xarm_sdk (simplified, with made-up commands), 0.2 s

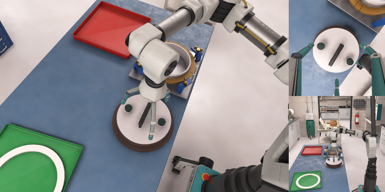R 494 -3 97, 0 0 -100, -100 -3 0, 175, tips 0 -96 200, 82 48 200, -83 48 200. Base. Camera 421 351 794, 14 -51 -85, -90 -41 10
arm.set_servo_cartesian([494.4, -3.3, 97.1, 180.0, 0.1, -88.3])
arm.set_gripper_position(850)
arm.move_thumb(0.0, -95.7, 199.7)
arm.move_index(82.4, 47.6, 199.7)
arm.move_middle(-82.7, 47.8, 200.0)
base.move(0.0, 0.0, 0.0)

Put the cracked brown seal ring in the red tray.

arm.set_servo_cartesian([494.4, -3.3, 100.0, 180.0, 0.1, -88.3])
arm.move_thumb(0.0, -93.3, 199.5)
arm.move_index(80.9, 46.9, 199.5)
arm.move_middle(-81.2, 47.1, 199.8)
